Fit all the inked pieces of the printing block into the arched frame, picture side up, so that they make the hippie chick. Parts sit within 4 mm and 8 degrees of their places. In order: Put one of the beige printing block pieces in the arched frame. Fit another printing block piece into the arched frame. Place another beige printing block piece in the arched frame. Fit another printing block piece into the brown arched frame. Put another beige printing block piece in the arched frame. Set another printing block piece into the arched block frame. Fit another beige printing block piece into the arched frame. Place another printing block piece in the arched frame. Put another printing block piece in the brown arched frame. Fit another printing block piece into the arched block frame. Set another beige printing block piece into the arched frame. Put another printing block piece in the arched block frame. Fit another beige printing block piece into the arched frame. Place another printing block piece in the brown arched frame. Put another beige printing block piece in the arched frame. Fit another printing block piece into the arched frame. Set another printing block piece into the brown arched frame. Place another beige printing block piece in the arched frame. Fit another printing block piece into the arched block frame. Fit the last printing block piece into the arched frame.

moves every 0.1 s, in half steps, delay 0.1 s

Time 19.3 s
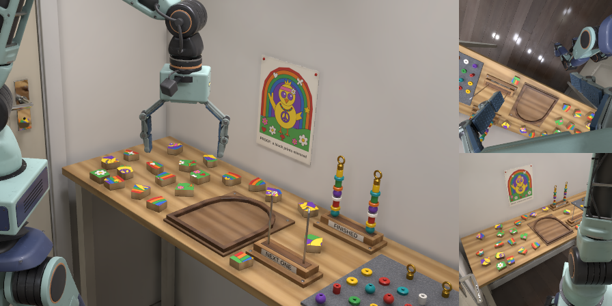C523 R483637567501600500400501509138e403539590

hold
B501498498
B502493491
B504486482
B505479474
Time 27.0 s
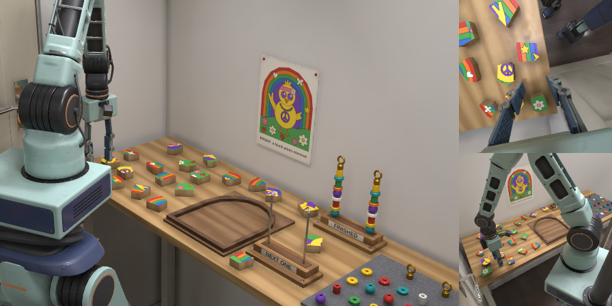C523 R415695689499600500429499429051e421551642

R496486507500542500500
R488484517501564498500
R478486529501580498500
R469490538500586500500
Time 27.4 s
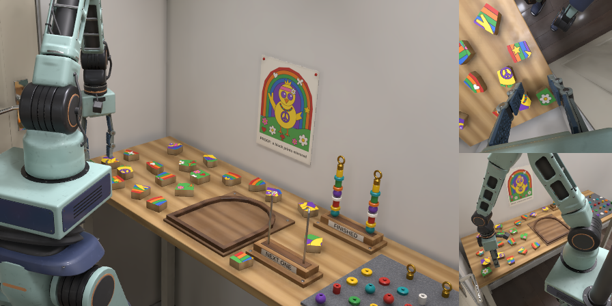C523 R413692692500600501408500460056e417550641

R465498545500586500500
R468504542500586500500
R471506537500584500500
R480510525500576500500
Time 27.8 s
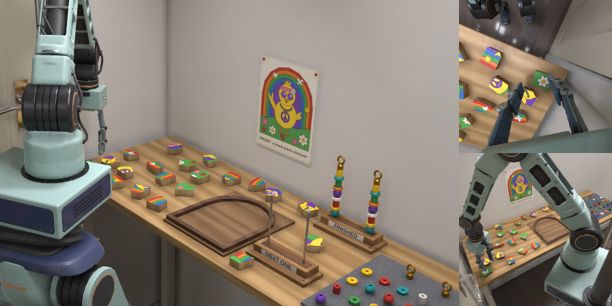C523 R406692701500600500403500524056e408553645

R486514519502564501500
R493512510502546501500
R499508504500528500500
R500506500500512500500
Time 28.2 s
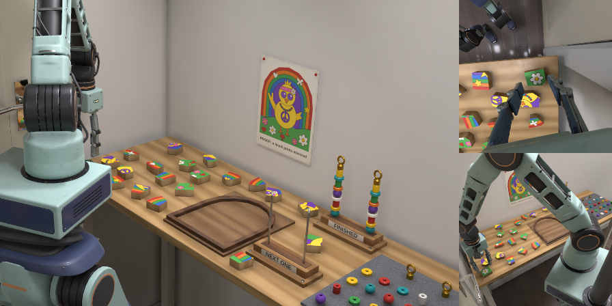C523 R403694704499600500421499562056e401556649

R500502500
hold
hold
R500516500
R500534500
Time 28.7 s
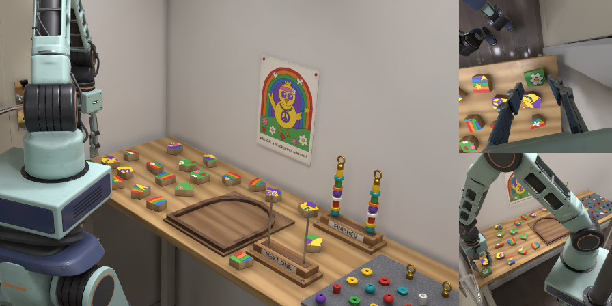C523 R403695704500600500423499564056e401556649

R500540500
R500534500
R501524498
R500516500
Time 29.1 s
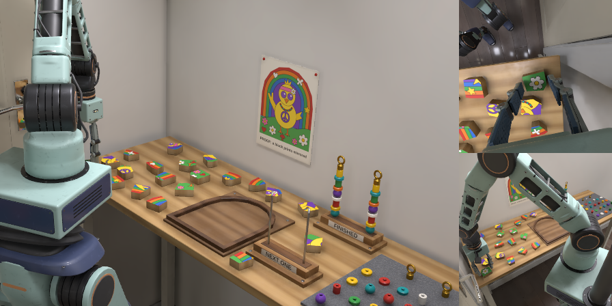C523 R403702704500600500423500564056e401560653

hold
R498502499
hold
hold
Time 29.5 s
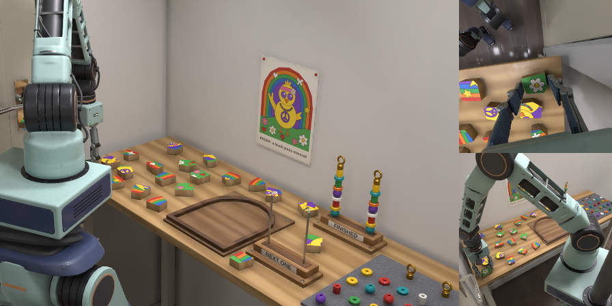C523 R403704704500600500423499564056e401561655

R500500500500500500488
hold
hold
hold
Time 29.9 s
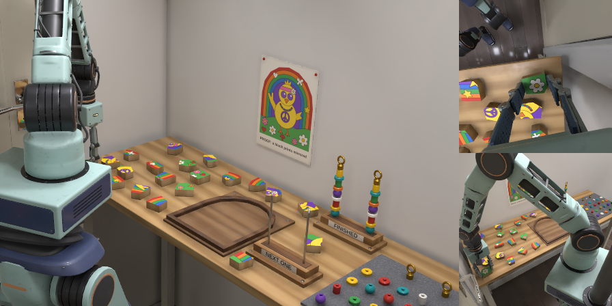C523 R403704704500600500423499564049e401561655

R500496500
R500480500502500501495
R503462497
R515448486500510500500
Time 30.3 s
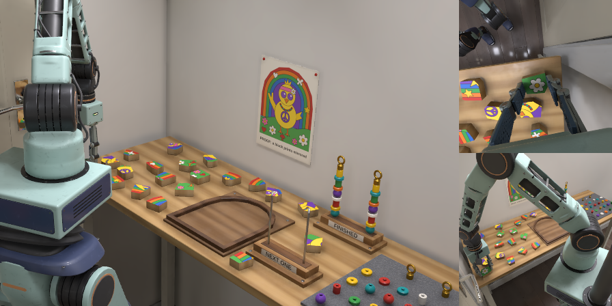C523 R403703704499600501423499564048e401560653

R530444472498522499500
R554454448498536499500
R572472431500544500500
R581488423499546502500
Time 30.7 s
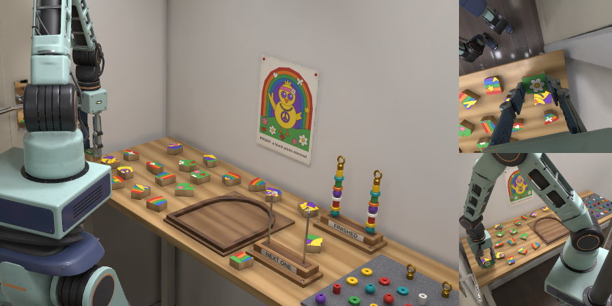C523 R410692698500600501434499575048e403552644

R584496420497546501500
R584500420498546499500
R584500422498546499500
R584500422498546499500
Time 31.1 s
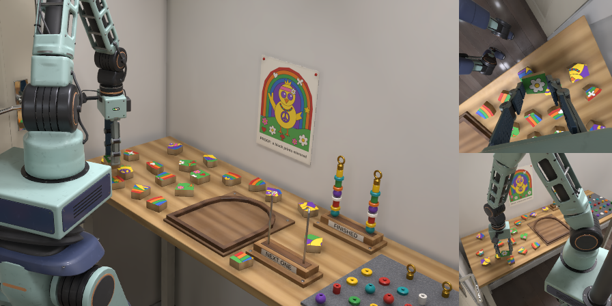C523 R428690680499600501465498594048e411546636

R584500422498546499500
R584500420498548499500
R582500419498548499500
R584500422499546497500
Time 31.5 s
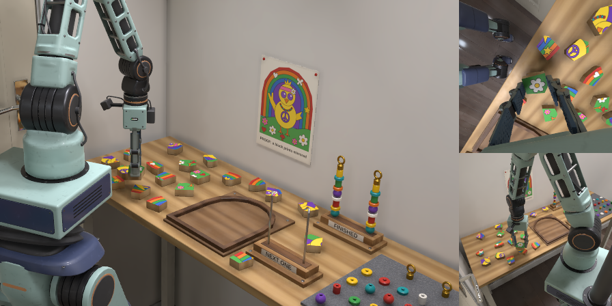C523 R447690663499600501500499600048e419544630

R584500422499546497500
R584502422498546499500
R581502423498546499500
R575504429498546499500
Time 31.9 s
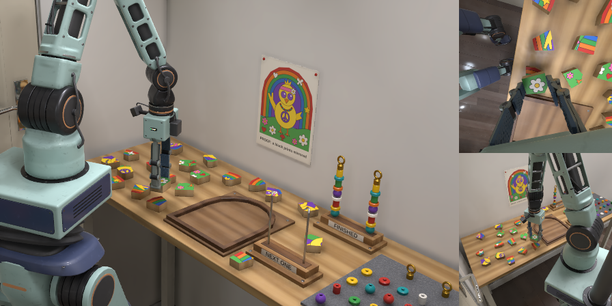C523 R466690646499600501535499594048e428543626

R565508439498546499500
R550514453498540499500
R536518467499534497500
R521518481499524497500
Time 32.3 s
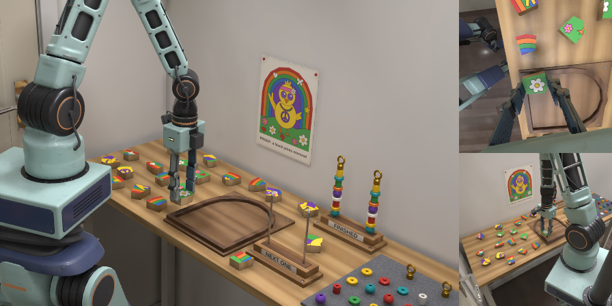C523 R480692632499600501564500577048e437546625

R509514492498514499500
R503508499
R500502500500502500500
hold
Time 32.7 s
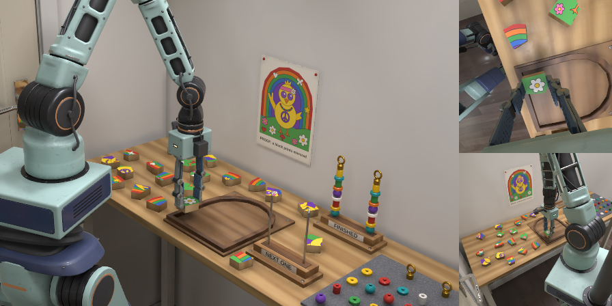C523 R483695630500600500573500568048e441548627

hold
R498504499498502499500
R497508501498504499500
R497514501
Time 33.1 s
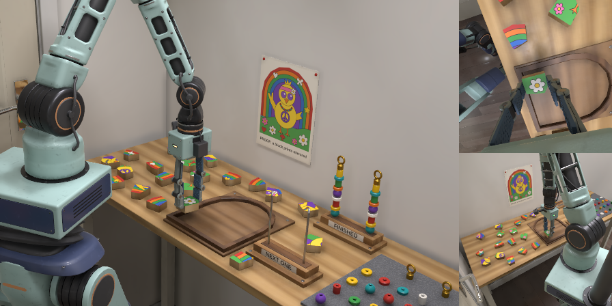C523 R483695630500600500574500567048e441549628

R500518500
R500522500
R498524499
R498520499
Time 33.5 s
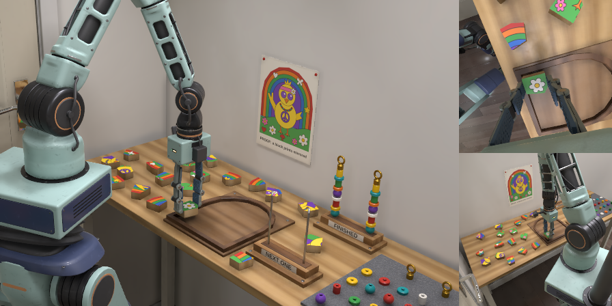C523 R482700630500600499574500567048e445551630

R496512501
R496506501
hold
hold
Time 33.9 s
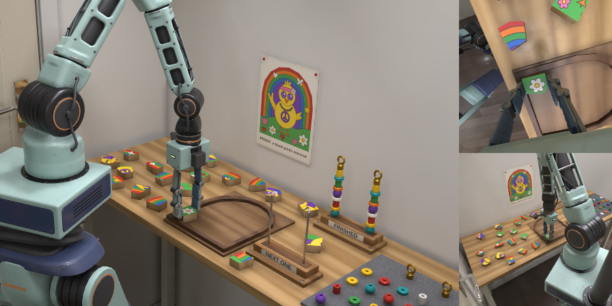C523 R482702630500600499574500567048e446552630

R498502499500500500510
R498502499500500500507
R500500500
hold
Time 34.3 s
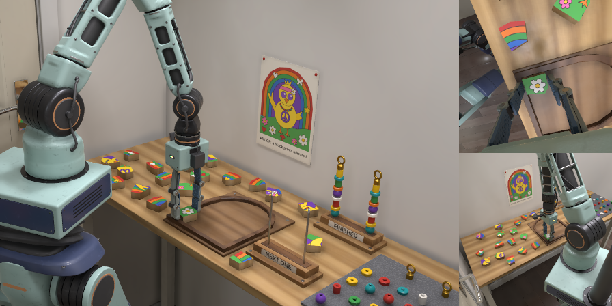C523 R482703630500600499574500567056e446552630

R502496501
R500480500
R499464504500498500496
R498458520500490500500
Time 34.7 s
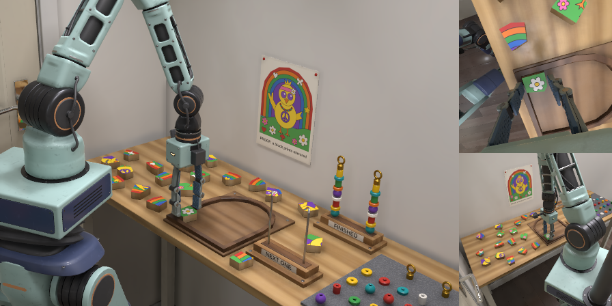C523 R482699630500600500574500567054e444551630

R497460543500478500500
R496472572500464500500
R494486591499456502500
R494494599499452502500
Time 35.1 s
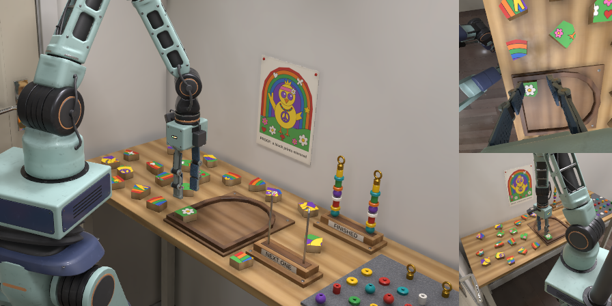C523 R481692642500600500559500581052e436548630

R495500597500452500500
R495504589502452501500
R494506578502452501500
R495508561502456501500
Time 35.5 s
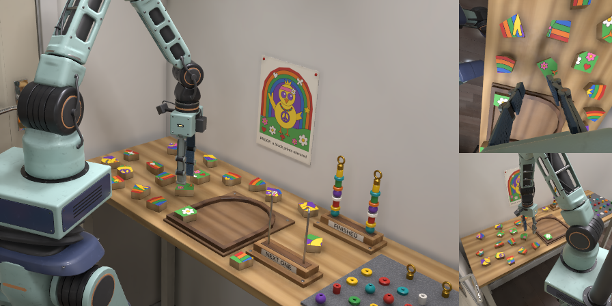C523 R479692662500600499526501597052e433551637

R494510544502464501500
R498512527502476501500
R500512513502486501500
R501506504502492501500
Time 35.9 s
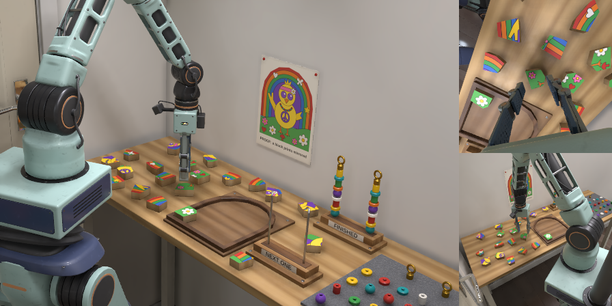C523 R478695670499600499502501600052e435554641

hold
hold
hold
R502516501501500498500
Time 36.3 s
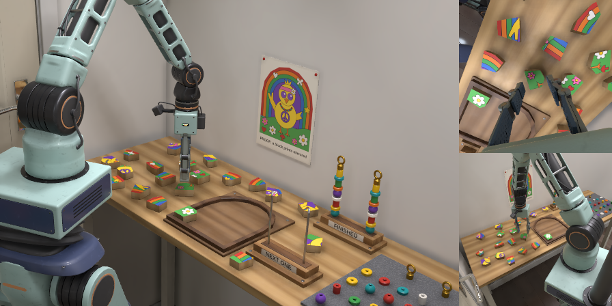C523 R478695671499600500500500600052e436554641

R502532501
R500538500501502498500
R502534501
R501526498
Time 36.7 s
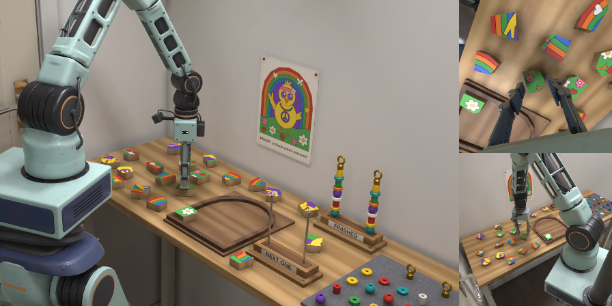C523 R479701671501600500501500600052e438557644

R500516500
R500508500
R500502500
hold
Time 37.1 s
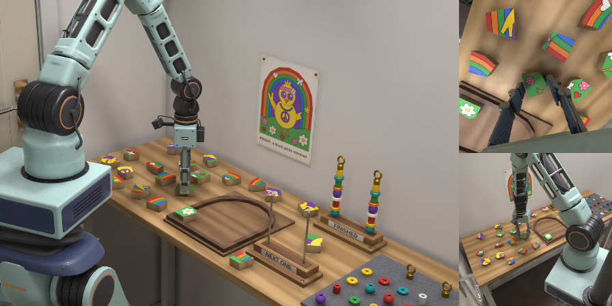C523 R479705671501600501501499600052e440560645

hold
R500500500500500500487
hold
hold
hold
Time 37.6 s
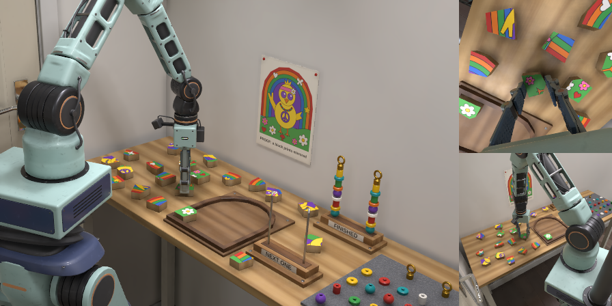C523 R479704671501600501501499600043e440560645

R500490500
R500470500500500500495
R502452488500506500500
R506442466500516500500
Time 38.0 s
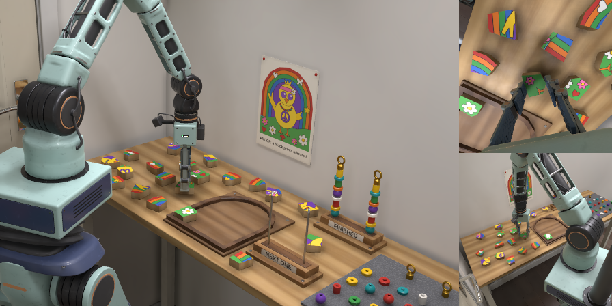C523 R479702671501600501501499600043e438558644

R514448435499528502500
R521464402499540502500
R523482379499548502500
R525494376499548502500
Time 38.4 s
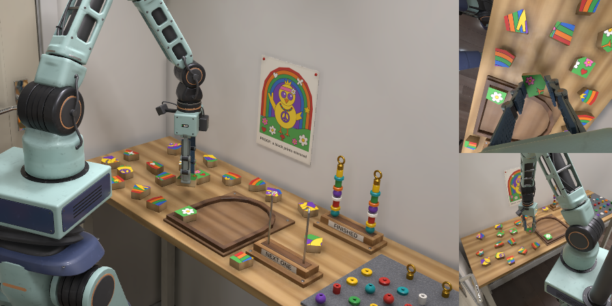C523 R482691657500600501521499598043e435550634

R525502382497548501500
R520506395497548501500
R516512415496544499500
R514516435496538499500
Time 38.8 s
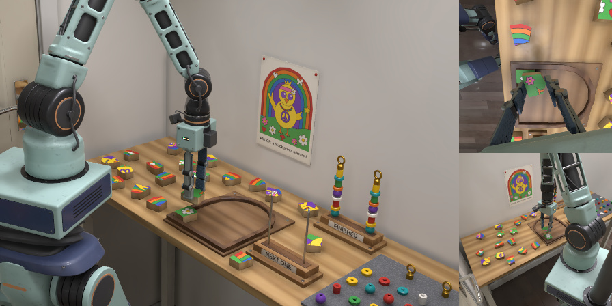C523 R488691629500600501558499581043e442547624

R509518457498530499500
R505518478500520500500
R502514492498510499500
R501506498
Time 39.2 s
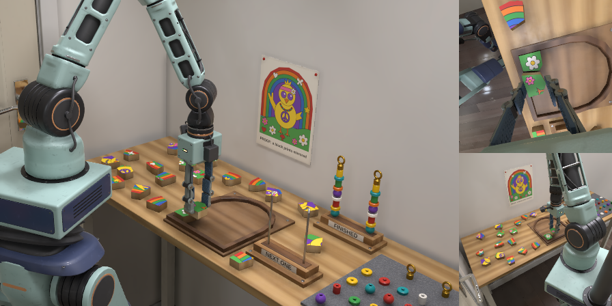C523 R489694621500600500573500569043e445549624

hold
hold
hold
R500502500
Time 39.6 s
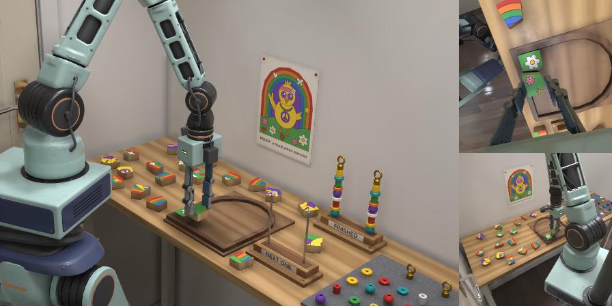C523 R489695621500600499574500568043e446549625

R500506500
R500512500501500498500
R499518502
R500522500
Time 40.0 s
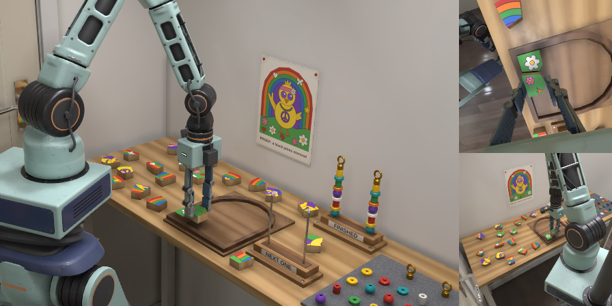C523 R489698621501600499574500568043e448550625

R500524500
R497520501
R493514502
R496506501
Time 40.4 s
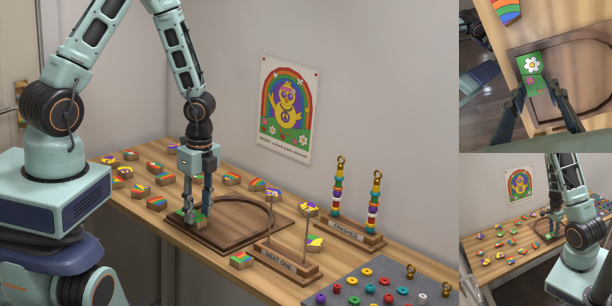C523 R489702621501600499574500568043e451553626

hold
hold
R499502502500500500510
R499502502500500500507
hold
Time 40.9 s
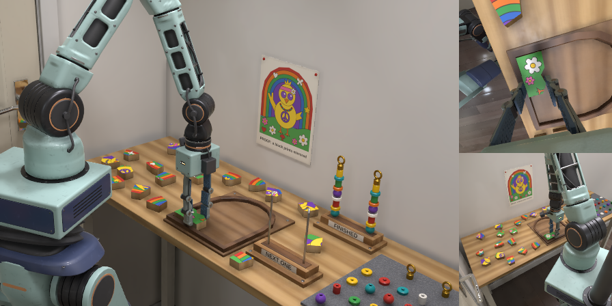C523 R489703621501600499574500568046e451553626

hold
R501488498
R501470498
R500458515500492500504
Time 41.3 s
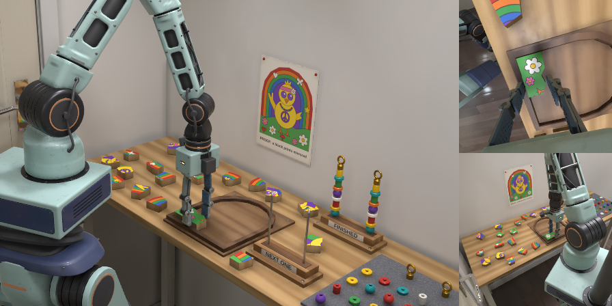C523 R489701621501600499574500568050e449551625

R499458537499478502500
R500466565499462502500
R501478590500448500500
R499488609500440500500
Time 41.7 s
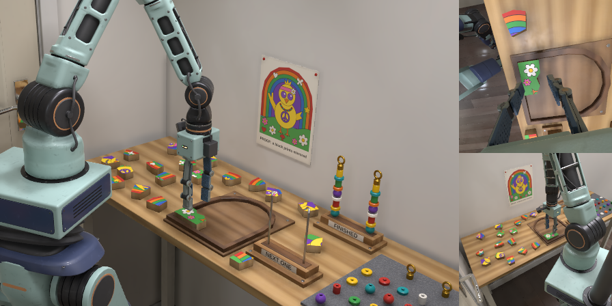C523 R489693629500600500562500578054e442548627

R499498611500438500500
R499500609502438501500
R500500611502438501500
R500500613502438501500
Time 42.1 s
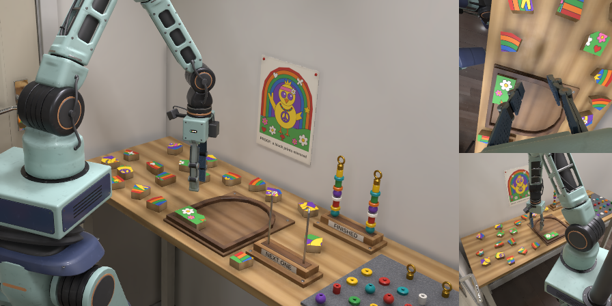C523 R488692653500600500520500598054e439551634

R499502611502438501500
R498502604502438501500
R498504592502438501500
R499506575502442501500
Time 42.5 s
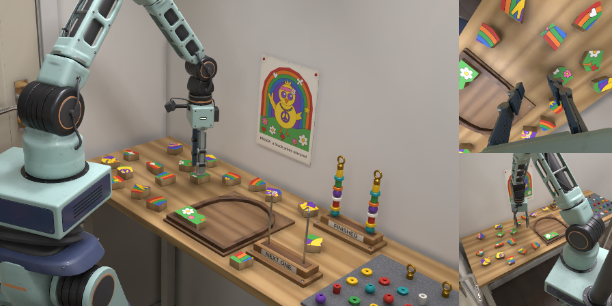C523 R487692677500600500473500596054e440557642

R500510559502448501500
R500512540503462499500
R500512521503476499500
R499508508502486501500
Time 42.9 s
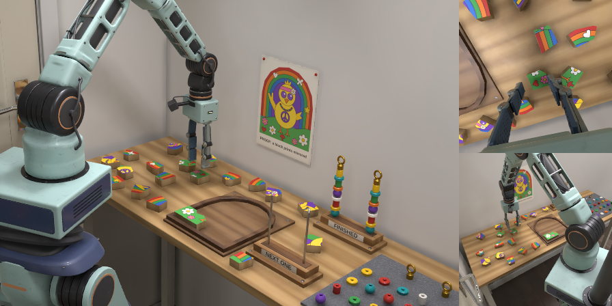C523 R487694690500600500439500579054e443562646

hold
hold
R500500500
hold
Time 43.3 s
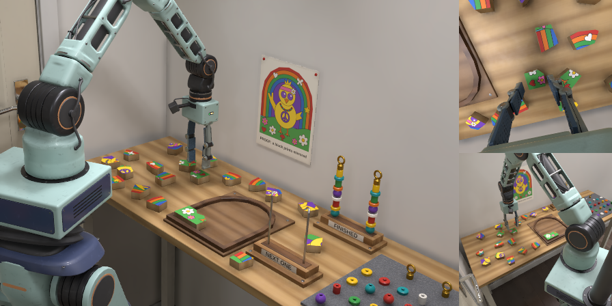C523 R487695692500600501434499575054e444563646

R500510500
R502526501
R502536501
R502536501501500498500
